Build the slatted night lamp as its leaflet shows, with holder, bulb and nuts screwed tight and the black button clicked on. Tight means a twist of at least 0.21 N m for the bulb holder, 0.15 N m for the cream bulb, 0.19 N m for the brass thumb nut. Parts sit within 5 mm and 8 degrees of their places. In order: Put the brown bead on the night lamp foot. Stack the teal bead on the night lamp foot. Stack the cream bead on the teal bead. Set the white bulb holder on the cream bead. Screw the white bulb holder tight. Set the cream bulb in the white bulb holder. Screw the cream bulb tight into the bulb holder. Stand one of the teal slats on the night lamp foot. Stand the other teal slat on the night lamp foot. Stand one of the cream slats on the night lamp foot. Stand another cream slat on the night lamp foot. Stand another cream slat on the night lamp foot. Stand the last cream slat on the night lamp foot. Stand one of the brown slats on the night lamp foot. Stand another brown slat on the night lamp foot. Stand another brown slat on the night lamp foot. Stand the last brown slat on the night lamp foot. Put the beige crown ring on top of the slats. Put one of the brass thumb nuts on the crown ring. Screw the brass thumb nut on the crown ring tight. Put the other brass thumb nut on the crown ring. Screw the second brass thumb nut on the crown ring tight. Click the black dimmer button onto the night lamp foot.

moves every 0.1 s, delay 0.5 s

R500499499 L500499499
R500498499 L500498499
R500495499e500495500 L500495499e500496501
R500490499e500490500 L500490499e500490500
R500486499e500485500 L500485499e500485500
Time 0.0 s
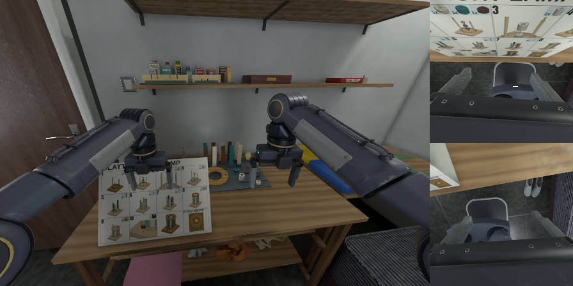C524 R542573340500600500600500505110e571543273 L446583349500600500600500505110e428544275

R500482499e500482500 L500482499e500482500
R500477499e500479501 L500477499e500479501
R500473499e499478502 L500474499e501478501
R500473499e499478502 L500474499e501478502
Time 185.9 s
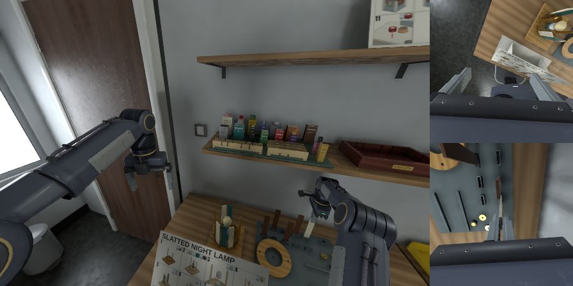C524 R625665381500600500529500596004e591581314 L446584349500600500600500505110e427544275

R508496466500505500500
R493493461500505499500
R476491464500505499500
R463491471500506500500
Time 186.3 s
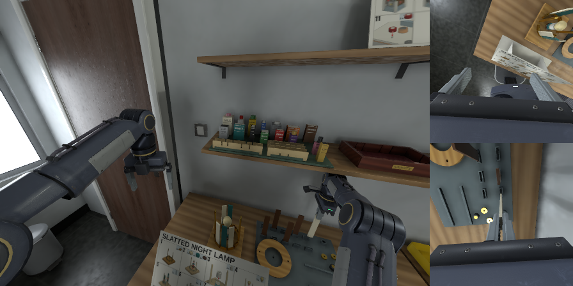C524 R631658377500600500533500594004e593579312 L446584349500600500600500505110e428544275

R453494484499506500500
R445495495499506500500
R442497505500506501500
R444497511500506501500
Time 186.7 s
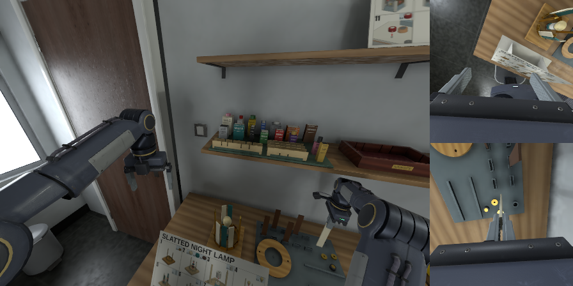C524 R629656363500600501539499592004e592566301 L446584349500600500600500505110e427544275

R445497515500506500500
R444496517500506500500
R444496517500506500500
R444497517500506501500
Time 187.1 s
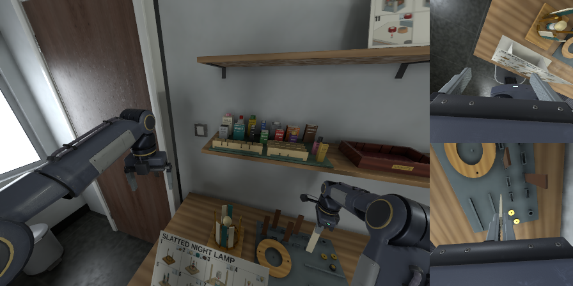C524 R608655360500600500548500588004e584557296 L446584349500600500600500505110e428544275

R446500515500506501500
R444503514500506500500
R444506516500506500500
R447508519500505500500
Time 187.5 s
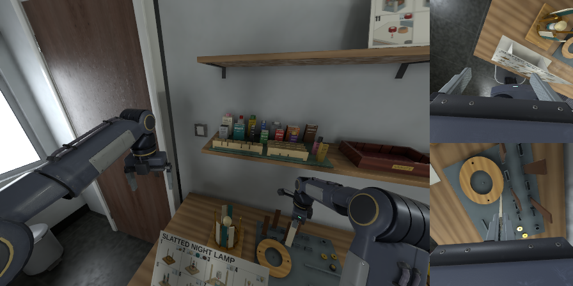C524 R584653367500600500555500583004e576556299 L446584349500600500600500505110e428544275

R451507527500505501500
R457503535501506500500
R463499540501506500500
R467496540501506500500
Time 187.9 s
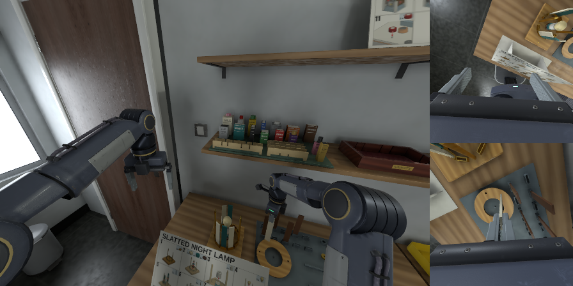C524 R561655374500600500563500578004e567557306 L446584349500600500600500505110e428544275

R471492531501505501500
R473490519500504501500
R478489502500503500500
R481491489
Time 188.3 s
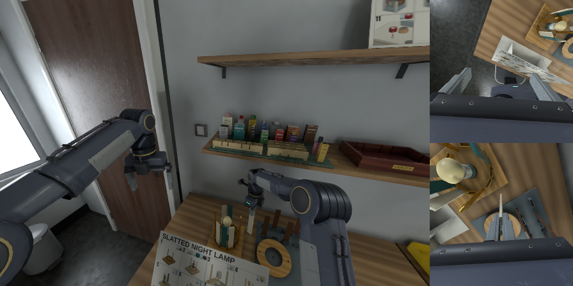C524 R543657388500600500569500572004e555566318 L446584349500600500600500505110e428544275

R486498486501501500500
R493507489e494495496
R498507495
R500502498
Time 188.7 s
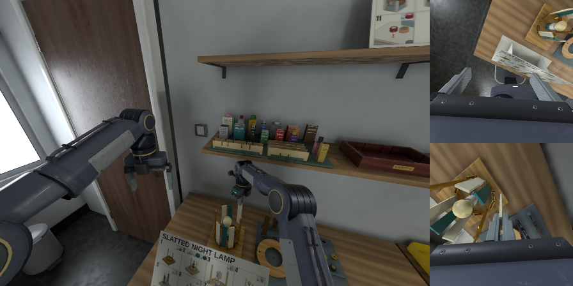C524 R531653397500600499573501568004e548573323 L446584349500600500600500505110e428544275

hold
hold
hold
hold
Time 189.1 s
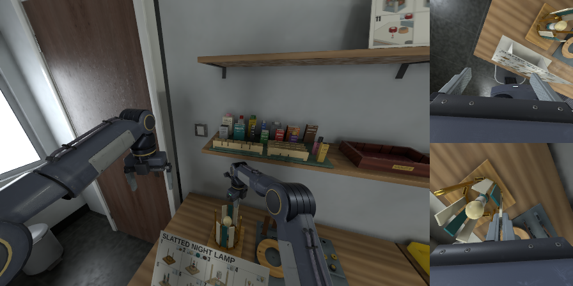C524 R527654393500600500574500567004e546569321 L446584349500600500600500505110e428544275

hold
R501501499
R501502499
R501504498
R500504498
R500505499
R500505499
R500505499
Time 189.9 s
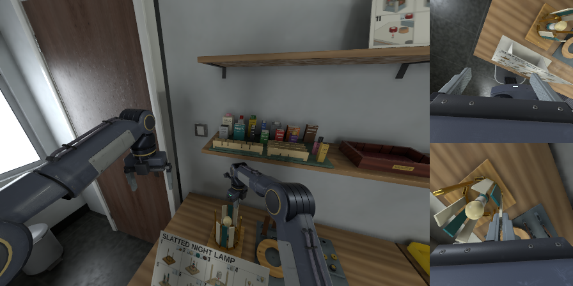C524 R527655393500600500574500567004e546570321 L446584349500600500600500505110e428544275

R500504499
R500504499
R500505499
R500505499
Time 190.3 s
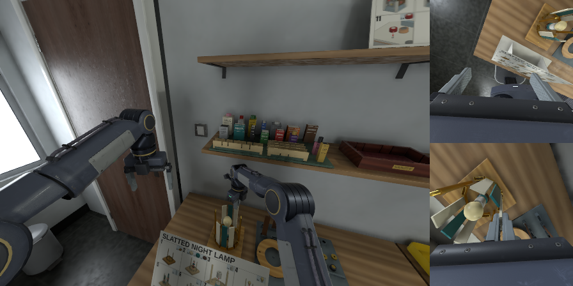C524 R528657393500600500574500567004e546570322 L446584349500600500600500505110e428544275

R501504499
R501504499
R500503499
R500501499
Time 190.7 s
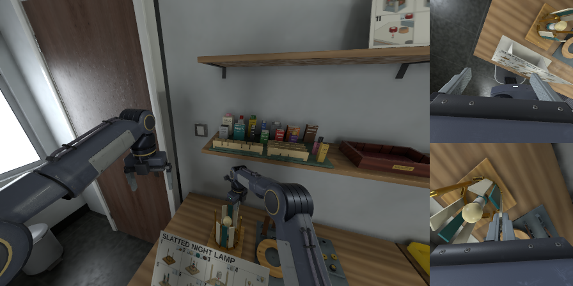C524 R527660393500600500574500567004e545571322 L446584349500600500600500505110e428544275

hold
hold
hold
hold
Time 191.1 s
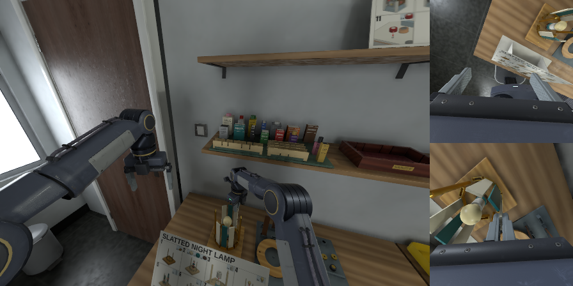C524 R528662393500600500574500567004e545572323 L446584349500600500600500505110e428544275

R501499499
hold
hold
hold
R500499499500501500514
R500499499500500500513
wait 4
